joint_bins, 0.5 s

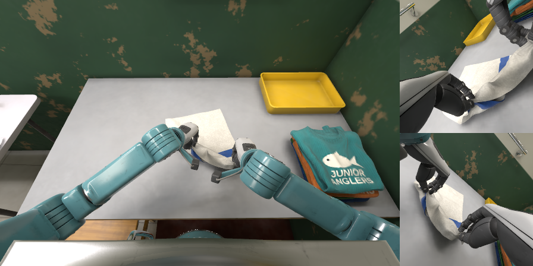R joints 20 27 -55 134 -8 -103 63, 360 -117 92, 3 0 -100, 99 -13 3, 0, tips 15 43 123, 26 53 125, 4 55 124. L joints 27 18 -51 111 5 -76 33, 440 34 59, 7 0 -100, -92 39 -7, 0, tips 16 -42 123, 25 -53 125, 4 -53 124. Torso joints 330. Base. Head 0 56. Camera 131 0 593, 56 0 -83, 0 -100 0

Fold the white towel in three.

120 132 122 112 124 146 140 0 128 128 128 128 128 128 128 128 128 126 130 123 122 129 133 132 0 128 128 128 128 128 128 128 128 128 128 128 128 128 128 128
